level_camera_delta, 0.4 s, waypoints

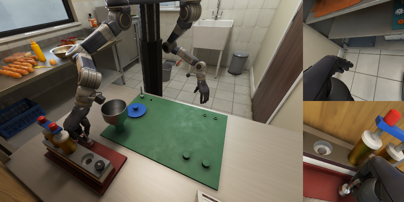R -288 440 328, 8 99 -9, -68 -1 -74, 0, tips 9 45 120, 17 51 125, 7 44 67, -10 42 59, -21 41 54. L 334 668 859, -5 98 20, -25 -20 95, 96, tips 15 12 123, 21 -106 124, 4 -106 125, -13 -107 122, -28 -104 102. Base. Camera 1321, -3 63 78, 100 6 0

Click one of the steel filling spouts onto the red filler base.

R506516502502499499500t506496502i501495498m500500504r500499503l500499502 L500500500499500500500 B500500500
